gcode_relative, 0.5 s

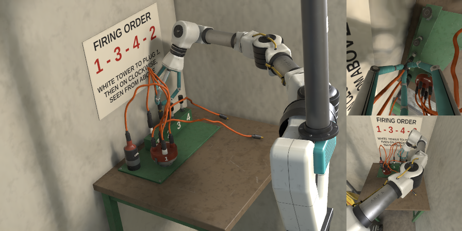R 712 -528 175, 37 29 -88, -88 40 -23, 10, tips 0 -8 199, 15 8 199, -8 4 198. Base. Camera -255 1058 1125, 44 -76 -48, -89 -43 -13

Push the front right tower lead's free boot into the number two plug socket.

G91 G1 X0.0 Y-0.5 Z-7.0 A0.0 B0.0 C0.0 S28.7
M100 (thumb) 0.0 11.4 -5.2
M100 (index) -14.9 -8.3 -9.1
M100 (middle) 13.5 -8.0 -8.3
